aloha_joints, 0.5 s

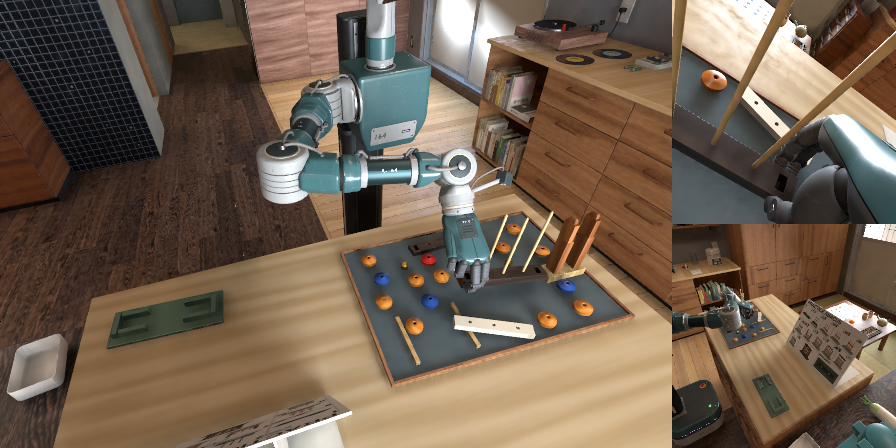R joints 93 31 -94 109 53 -85 90, 558 -19 861, 1 1 -100, 99 -16 1, 24, tips 15 28 123, 23 67 125, 5 67 124, -9 41 58, -21 40 53. Torso joints 563. Base. Camera 980 -398 1444, -74 20 -64, 30 95 -6
[1.617, 0.545, -1.647, 1.905, 0.934, -1.484, 1.575, 0.25, 0.015, 0.028, 0.123, 0.023, 0.067, 0.125, 0.005, 0.067, 0.124, -0.009, 0.041, 0.058, -0.021, 0.040, 0.053, 0.563, 0.000, 0.000, 0.000]

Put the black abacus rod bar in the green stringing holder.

[1.635, 0.548, -1.627, 1.904, 0.960, -1.499, 1.559, 0.09, 0.019, 0.063, 0.108, 0.021, 0.048, 0.119, 0.005, 0.049, 0.117, -0.010, 0.041, 0.057, -0.021, 0.041, 0.051, 0.563, 0.000, 0.000, 0.000]
